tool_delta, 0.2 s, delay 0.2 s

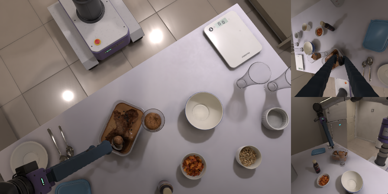R -164 825 -38, 35 91 23, -86 41 -32, 30. Camera 985, 0 98 18, 100 0 0

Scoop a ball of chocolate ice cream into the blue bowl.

R498499496500519500500
